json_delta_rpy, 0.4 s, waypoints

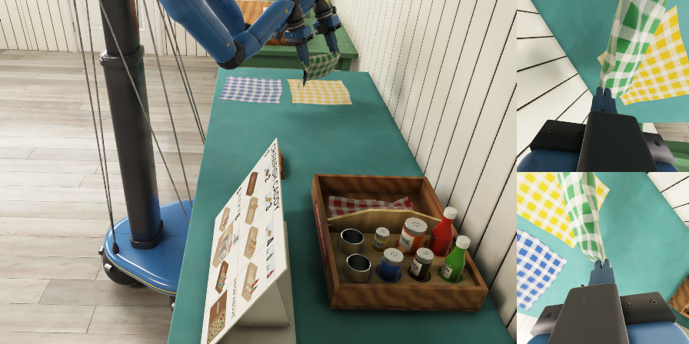R 497 199 208, 33 -2 -94, 72 -64 27, 2. L 620 338 208, 39 -13 -91, -69 62 -38, 2. Base. Camera 352 -1415 799, 0 82 -57, 100 3 4

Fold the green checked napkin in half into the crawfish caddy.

{"right": {"position": {"x": 0.4, "y": -7.0, "z": 0.8}, "rotation": {"roll": 0.6, "pitch": 0.1, "yaw": 0.0}, "grip": 0.05}, "left": {"position": {"x": 1.0, "y": -6.9, "z": 2.0}, "rotation": {"roll": 0.6, "pitch": 0.1, "yaw": 0.0}, "grip": 0.05}, "base": {"forward": -1.1, "left": -69.0, "turn_left": -10.9}}
